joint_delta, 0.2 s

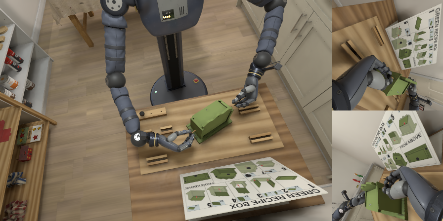R joints 34 23 -29 60 120 -60 5, 596 -72 940, -32 95 0, 93 31 -18, 6, tips 16 38 124, 21 61 125, 4 57 125, -13 53 122, -28 55 110. L joints 10 58 -36 111 73 -18 106, 515 174 941, 32 -95 0, -67 -22 70, 6, tips 15 -35 124, 21 -57 126, 4 -55 125, -12 -50 121, -28 -52 109. Torso joints 738. Camera 816 -138 1685, -43 -1 -90, 24 96 -12

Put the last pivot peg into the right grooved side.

R497497500503499506500494t502515495i499491497m501497499r500500500l500500500 L501500499499501500499494t502485495i499511496m500504498l500499500
